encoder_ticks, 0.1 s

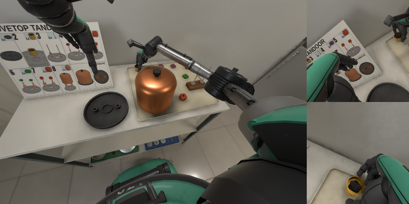R joints 72 32 -61 69 50 -55 47, 706 -153 31, 3 29 -96, 99 -12 0, 35, tips 15 13 124, 15 81 125, 6 44 75, -10 40 66, -21 39 60. L joints 103 34 -74 113 63 -97 74, 501 38 240, 0 0 -100, -100 0 0, 96, tips 15 12 123, 21 -106 124, 4 -106 125, -13 -107 122, -28 -104 102. Torso joints 206. Base. Camera 147 -28 444, 53 -24 -81, -34 -94 6
2864,2407,1356,2829,2621,1423,2579,35,15,13,124,15,81,125,6,44,75,-10,40,66,-21,39,60,3223,2432,1204,3331,2766,949,2885,96,15,12,123,21,-106,124,4,-106,125,-13,-107,122,-28,-104,102,206,0,0,2048

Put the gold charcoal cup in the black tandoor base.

2865,2407,1356,2829,2622,1421,2578,30,15,19,124,15,76,125,6,43,75,-10,40,66,-21,39,60,3223,2433,1204,3331,2766,949,2885,96,15,12,123,21,-106,124,4,-106,125,-13,-107,122,-28,-104,102,206,0,0,2048
